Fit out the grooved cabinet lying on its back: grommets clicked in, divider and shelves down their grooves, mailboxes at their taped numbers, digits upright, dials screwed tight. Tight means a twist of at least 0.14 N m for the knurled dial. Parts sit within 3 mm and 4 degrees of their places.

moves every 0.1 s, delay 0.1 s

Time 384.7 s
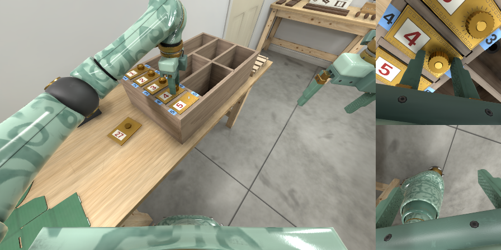C555 R594570314500600500598500480110e634536257 L487583349499600501520500598046e437554305 E500554

hold
L500496499
L500484499
L499470498500499500500
L494465494500494500500
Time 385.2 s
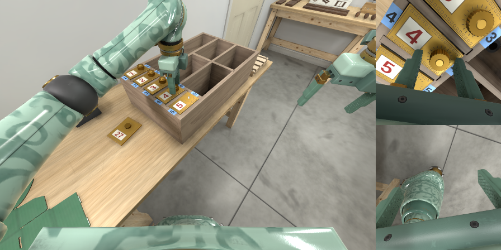C555 R594570314500600500598500480110e634536257 L487580349499600501521500598046e436552305 E500554

L489468491500486500500
L488481491500474500500
L491493492499463500500
L493500493499459500500
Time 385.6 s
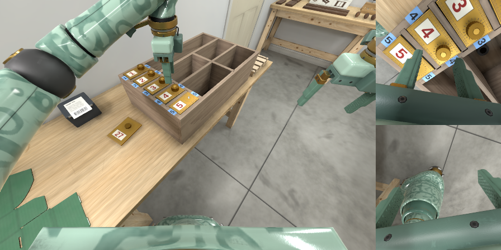C555 R594570314500600500598500480110e634536257 L484568346499600501499499600046e430539306 E500554

L492503493500458500500
L491505492500457500500
L490507491500457500500
L490509491500458500500
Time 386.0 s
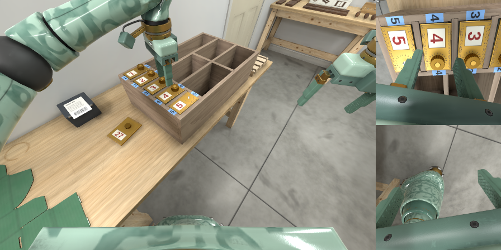C555 R594570314500600500598500480110e634536257 L480570342499600500434499575046e421533304 E500554

L489511491499458500500
L489511491499458500500
L489511491500460500500
L493507494500475500500
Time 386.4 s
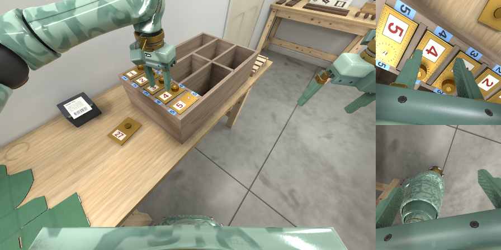C555 R594570314500600500598500480110e634536257 L475575338500600500402500522046e414531301 E500554

hold
hold
hold
hold
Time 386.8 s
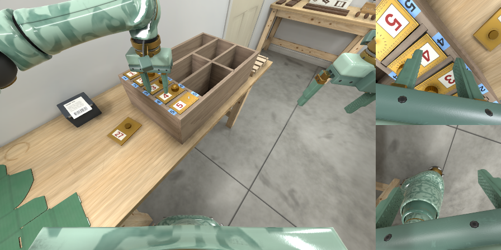C555 R594570314500600500598500480110e634536257 L474576337500600500400500508046e413530301 E500554

L500500499 B500500507
B499501518
B498501531
B497502543
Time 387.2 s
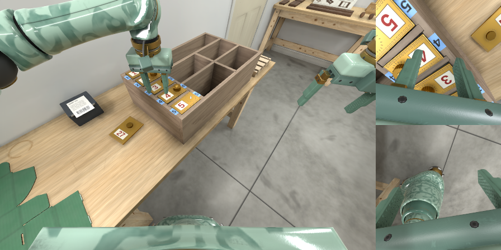C555 R594571314500600500598500480110e633536259 L474577337500600500400500508046e411530300 E500554

B496502555
B495502563
B495502570
B495503575
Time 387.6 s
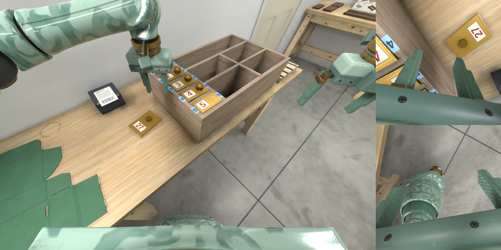C555 R594570314500600500598500480110e634536257 L474577337500600500400500508046e413530301 E500554

B495503578
B495503576
B495502573
B495502568
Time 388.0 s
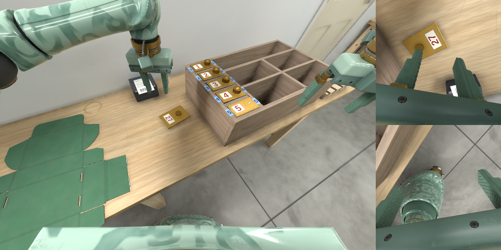C555 R594570314500600500598500480110e634536257 L474577337500600500400500508046e413530301 E500554

B495502562
B496502552
L500499499 B497502542
B498502530
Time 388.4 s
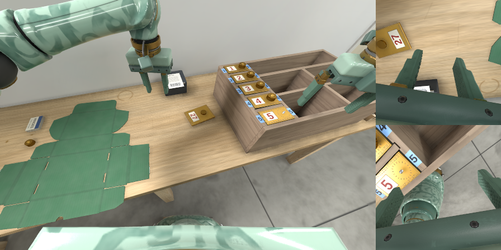C555 R594570314500600500598500480110e634536257 L474577337500600500400500508046e413530301 E500554

B499501516
hold
hold
hold
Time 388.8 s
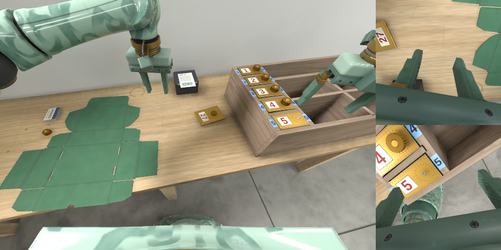C555 R594570314500600500598500480110e634536257 L474577337500600500400500508046e413530301 E500554

hold
hold
L487502499500492500500
L474505498500483500500
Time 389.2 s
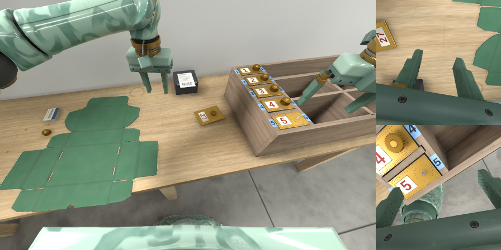C555 R594570314500600500598500480110e634536257 L474577337500600500400500508046e413530301 E500554

L460508497500476500500
L453510496500471500500
L450510496500468500500
L449510496499468501500
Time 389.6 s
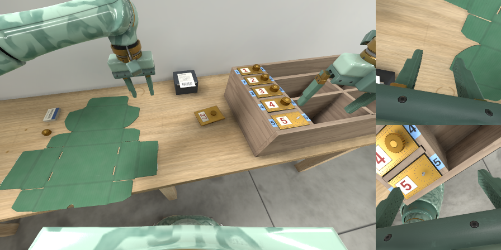C555 R594570314500600500598500480110e634536257 L456580336500600500405500469046e396531292 E500554

L449511496499468501500
L449511496500468501500
L448511496500468500500
L449510496500468500500
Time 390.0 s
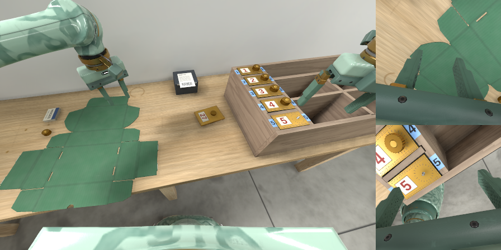C555 R594570314500600500598500480110e634536257 L437585334500600500426500433046e386532284 E500554

L449510496500468501500
L449510496500468501500
L449511496500468500500
L449511496500468500500
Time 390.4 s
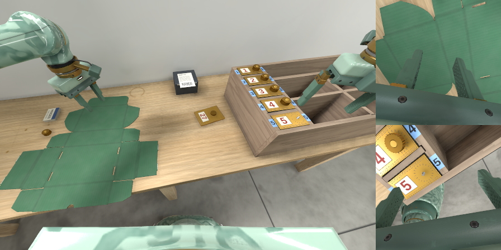C555 R594570314500600500598500480110e634536257 L415589332500600500466500406046e376534272 E500554

L449511496500468501500
L449510496500468501500
L449510496500468501500
L448511496500468500500
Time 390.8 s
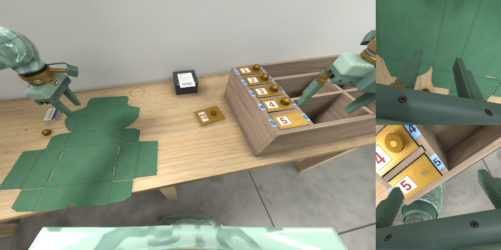C555 R594570314500600500598500480110e634536257 L393594331500600500514500401046e370536263 E500554

L449511496500468500500
L449511496500468501500e497500493
L449510496500468501500
L450510496500468501500
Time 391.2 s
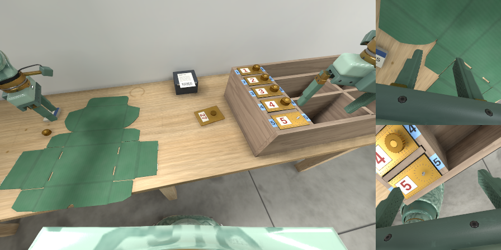C555 R594571314500600500598500480110e634536257 L371600329500600499559499419046e368537258 E500554

L453510496500470500500
L458509497500474500500
L469506498500481501500
L480504499501486501500
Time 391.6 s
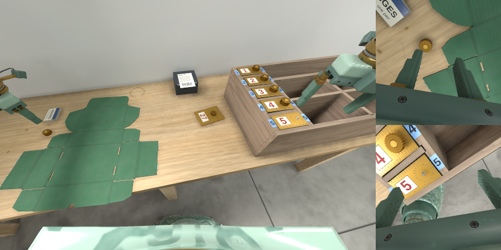C555 R594571314500600500598500480110e634536257 L351604327501600499588499452046e368539259 E500554

L490502500501493501500
hold
hold
hold
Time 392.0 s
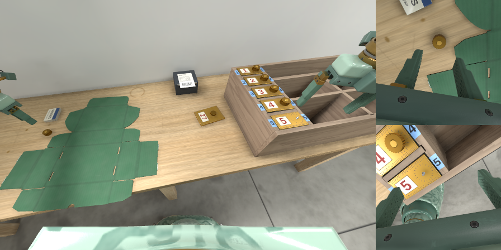C555 R594571314500600500598500480110e634536257 L345606327500600500593500464046e369540260 E500554

hold
hold
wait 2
L501512499
L501526498
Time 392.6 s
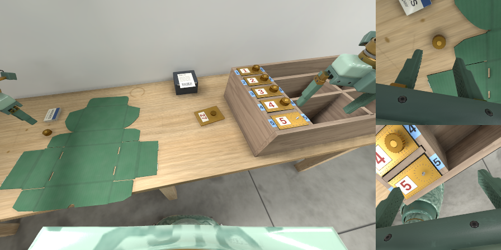C555 R594571314500600500598500480110e634536257 L345606327500600500593500464046e369540260 E500554

L501532498
L500530498
L500525498
L500520499e502504505
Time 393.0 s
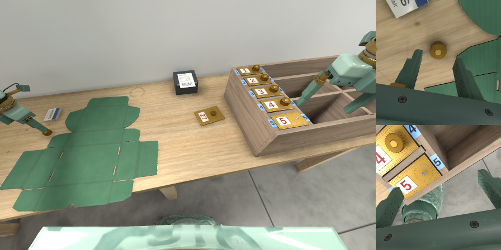C555 R594571314500600500598500480110e634536257 L345619326500600500593500464046e370544261 E500554

L501517499
L500515500
L500509500
hold
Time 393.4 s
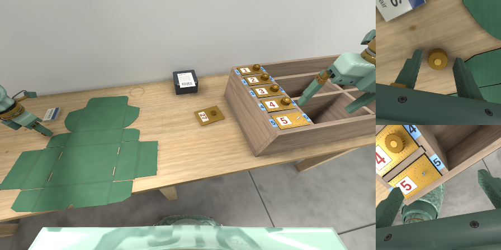C555 R594570314500600500598500480110e634536257 L345626326500600500593500464046e371546263 E500554

hold
L500499499500500500460
L500499499500500500460
L500500499500500500460
L500500500500500500490
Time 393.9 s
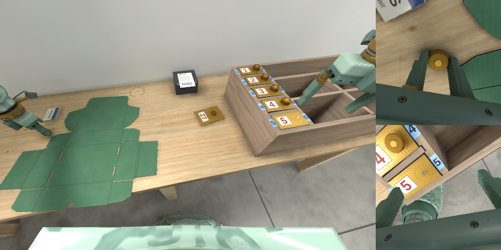C555 R594570314500600500598500480110e634536257 L345626326500600500593500464027e371546263 E500554

L500497500500500500490
L500485500500500500490
L500470499
L500456499
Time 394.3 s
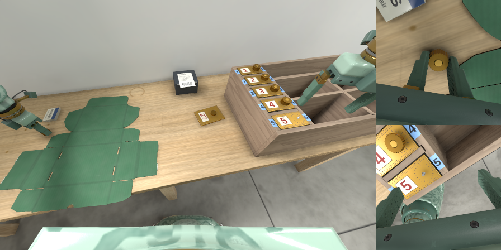C555 R594570314500600500598500480110e634536257 L345624326500600500593500464027e370545262 E500554

L500449500
L500446500
L500446500
L500445500
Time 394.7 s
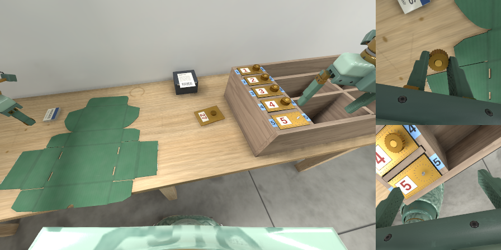C555 R594570314500600500598500480110e634536257 L345604326500600500593500464027e368539258 E500554

L500448499
L500452499e502483502
L501461500
L501477500
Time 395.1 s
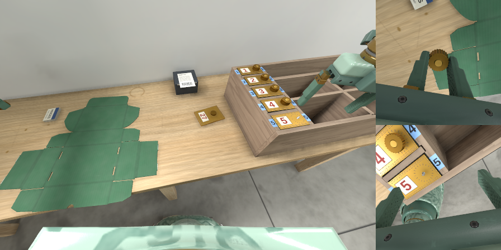C555 R594571314500600500598500480110e634536257 L345582326500600500593500464027e368532257 E500554

hold
hold
hold
hold
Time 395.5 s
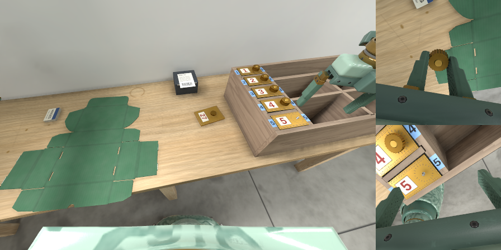C555 R594571314500600500598500480110e634536257 L345577326500600500593500464027e368531258 E500554

B500499493
B499498481
B499497468
B499495456
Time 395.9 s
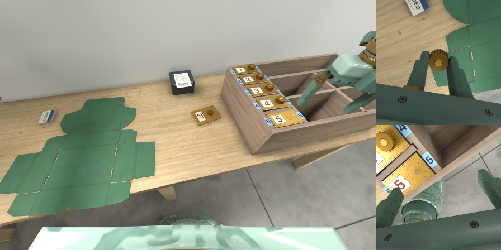C555 R594571314500600500598500480110e634536259 L345577326500600500593500464027e368531257 E500554

B499494446
B498493437
B497492431
B497492426
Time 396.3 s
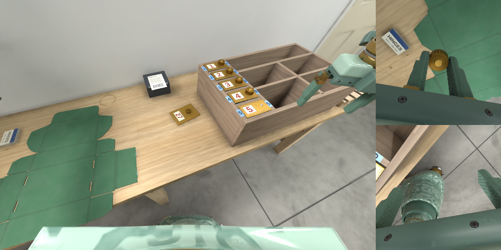C555 R594571314500600500598500480110e632536261 L345577326500600500593500464027e367531255 E500554

B498492425
B498492425
B498492427
B498493433
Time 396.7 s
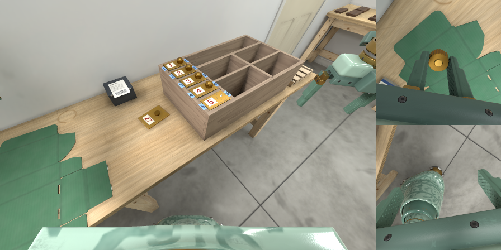C555 R594571314500600500598500480110e632536261 L345577326500600500593500464027e367531255 E500554

B498493441
B498494452
B499496462
B499498475
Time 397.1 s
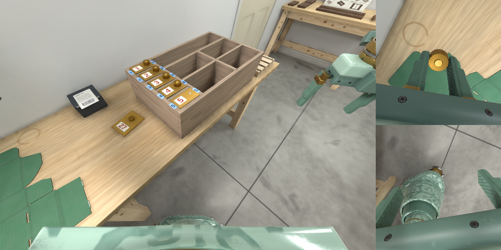C555 R594571314500600500598500480110e633536259 L345576326500600500593500464027e367531257 E500554

B500499488
hold
hold
hold
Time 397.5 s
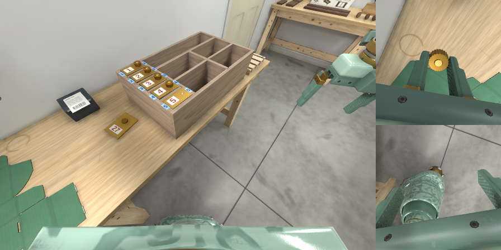C555 R594571314500600500598500480110e634536257 L345577326500600500593500464027e368531258 E500554

hold
L511499500500497500500
L522498502500493500500
L533497504500490500500
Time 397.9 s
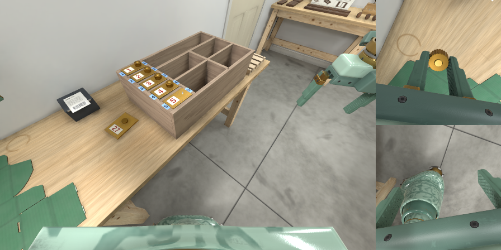C555 R594571314500600500598500480110e634536257 L349577326500600500594500467027e368531258 E500554

L543497505500487499500
L549497505500485499500
L551497505500484499500
L553497505500484499500
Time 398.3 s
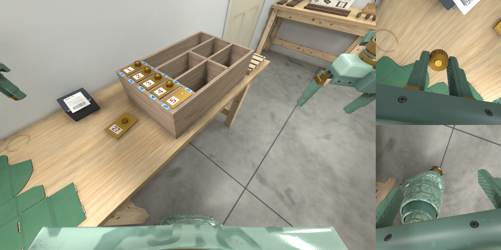C555 R594571314500600500598500480110e634536257 L367576329499600500599501486027e368530257 E500554

L553497505500484499500
L554497505500484499500
L553497506500484499500e510488518
L553497506500484500500e512486520
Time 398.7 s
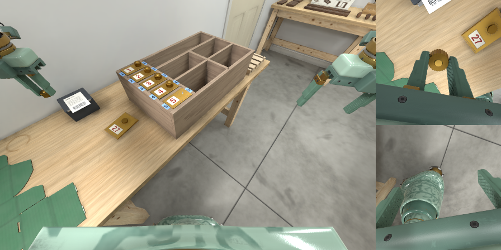C555 R594571314500600500598500480110e634536257 L389575331500600500599500510027e370528261 E500554

L553497505500484500500e514488521
L552497505500484499500e516489523
L553497506500484499500e520487523
L552497505500485499500e522486524
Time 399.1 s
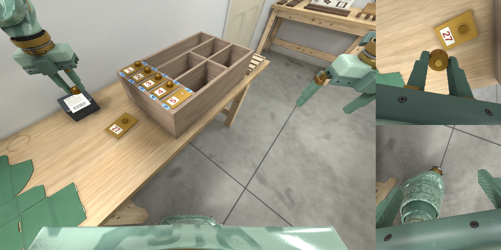C555 R594571314500600500598500480110e634536257 L415574335499600500593501537027e378521273 E500554

L553497505500484499500
L552497506500484499500
L552497505500484499500
L552497505500484500500
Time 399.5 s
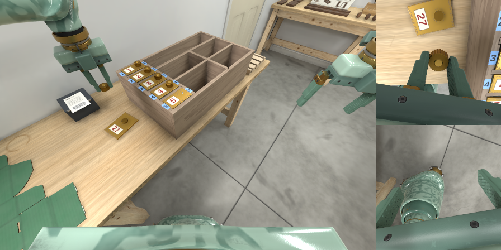C555 R594571314500600500598500480110e634536257 L437573337500600499582500557027e390515283 E500554

L553496505500484500500
L552496505501484499500
L552497505501484499500
L551498505500485500500
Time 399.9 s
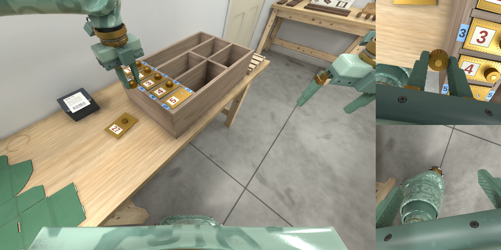C555 R594571314500600500598500480110e634536257 L460572340500600500565500576027e406509293 E500554

L552497506500485500500
L553497506501484499500
L551498505501484499500
L547502504500484499500
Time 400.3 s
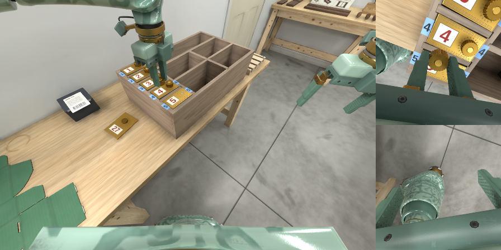C555 R594571314500600500598500480110e634536257 L479571342500600500549500587027e421507297 E500554

L541507504500484499500
L525514503501487500500
L510518501501491500500
L501513500
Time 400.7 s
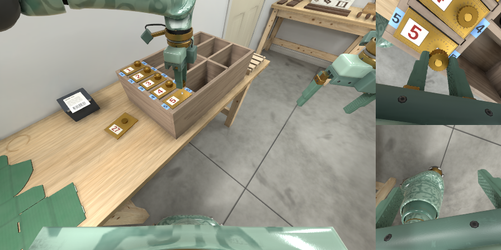C555 R594571314500600500598500480110e634536257 L494575344499600500529500596027e437508300 E500554

hold
L499500500500500500500
L500499500
hold
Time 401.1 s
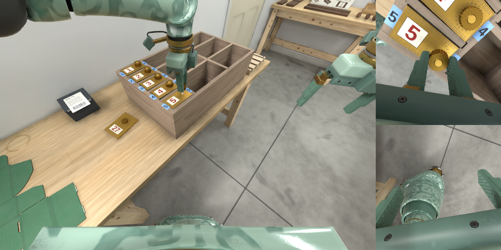C555 R594571314500600500598500480110e634536257 L494578344500600500527500596027e438509301 E500554

hold
hold
L499499499
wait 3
L500504498500486500500
L500509497500474500500
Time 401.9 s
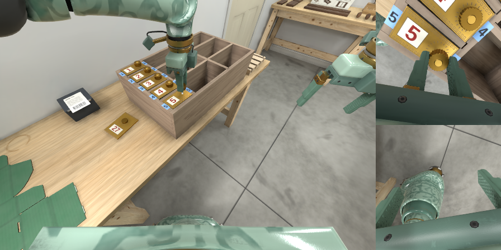C555 R594571314500600500598500480110e634536257 L494578344500600500527500596027e438509301 E500554

L501509498500480500500
L501506499
L500505499
L499504499500504500500
